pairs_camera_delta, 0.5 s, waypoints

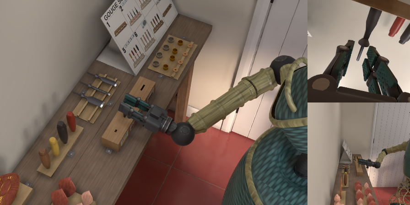R -99 5 1662, -88 -47 5, -42 73 -55, 30. Base. Camera 1497, 3 -58 -81

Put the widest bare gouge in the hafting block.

position x=-5 y=-45 z=-47 rotation rx=-2.0 ry=+3.5 rz=-2.6 | base forward=+0 left=+0 turn_left=+0.0
